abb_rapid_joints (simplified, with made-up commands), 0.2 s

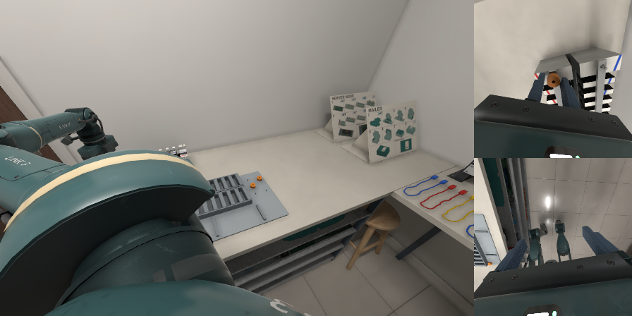R joints 113 37 -90 108 -68 97 -108, 398 -123 313, 0 0 -100, 0 -100 0, 110. L joints 83 130 -98 65 -80 80 72, -36 758 137, 1 0 -100, 66 75 0, 31. Torso joints 396. Base. Head 54 36. Camera 81 71 539, 48 65 -59, 81 -59 0
T_ROB_R: MoveAbsJ [113.5,37.0,-90.2,107.5,-67.8,97.5,-108.1], v10, fine, tool0;
T_ROB_R: g_MoveTo 110.0;
T_ROB_L: MoveAbsJ [82.6,130.4,-97.5,64.6,-79.6,80.2,71.7], v10, fine, tool0;
T_ROB_L: g_MoveTo 31.2;
Set_torso [395.7];
Set_base [0.0,0.0,0.0];
Set_head [53.9,36.0];

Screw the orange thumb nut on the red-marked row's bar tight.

T_ROB_R: MoveAbsJ [113.6,37.0,-90.1,107.4,-67.6,97.7,-108.1], v10, fine, tool0;
T_ROB_L: MoveAbsJ [81.4,130.1,-97.6,64.1,-78.5,80.1,98.4], v30, fine, tool0;
Set_torso [394.0];
Set_base [-0.1,0.0,0.0];
Set_head [53.8,36.0];
